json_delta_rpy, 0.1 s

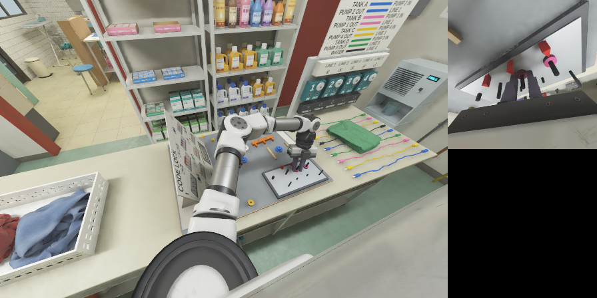R 509 -505 44, -32 12 -94, -35 -94 0, 20. Base. Camera 244 -28 630, 64 -24 -73, -36 -93 0

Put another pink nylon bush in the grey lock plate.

{"arm": {"position": {"x": 0.0, "y": 0.0, "z": -0.4}, "grip": 0.32}}
